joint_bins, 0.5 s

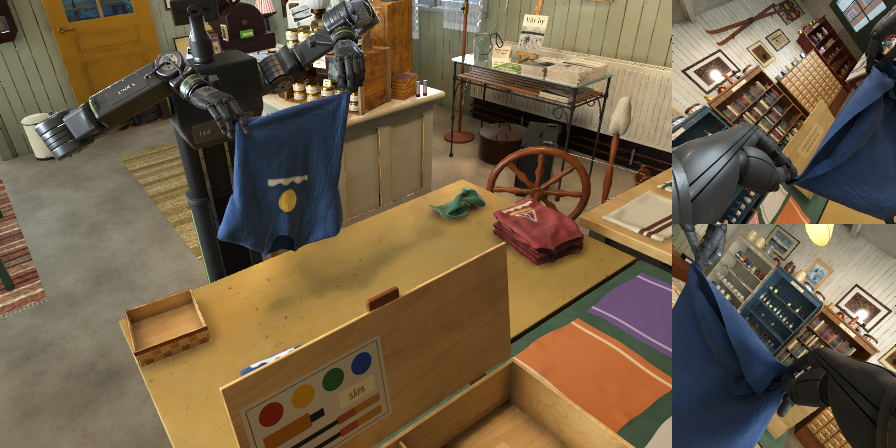R joints 96 48 -68 119 55 -74 56, 550 -107 512, 42 13 -90, 86 26 44, 0, tips 18 60 93, 17 72 108, 5 28 99, -11 57 103, -23 58 91. L joints 140 52 -118 105 92 -41 33, 571 162 552, 35 -17 -92, -83 40 -39, 0, tips 10 -40 103, 18 -38 104, 3 -43 106, -11 -38 102, -23 -40 92. Torso joints 825. Base. Camera 1558 -429 888, -75 41 -52, 51 85 -8

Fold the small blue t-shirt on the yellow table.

127 129 128 128 128 129 127 0 128 128 128 128 128 128 128 128 128 128 128 128 128 128 128 128 127 128 128 128 128 129 0 128 128 128 128 128 128 128 128 128 128 128 128 128 128 128 128 109 234 128
